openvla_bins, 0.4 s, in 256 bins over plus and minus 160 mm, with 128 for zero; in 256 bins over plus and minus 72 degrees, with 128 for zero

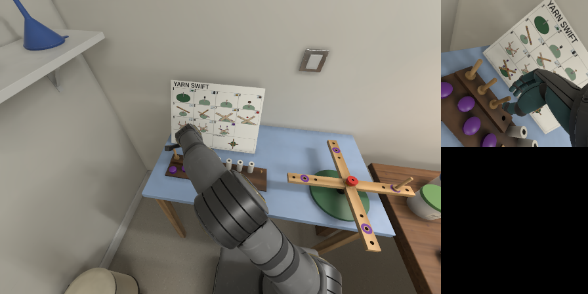R -107 11 743, 0 65 76, 0 -76 65, 25, tips 13 20 104, 18 58 105, 4 57 105. Base. Camera 682, 0 -65 -76

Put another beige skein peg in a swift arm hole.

129 154 159 128 128 128 44 128 136 127 128 123 128 128 124 128 128 128 128
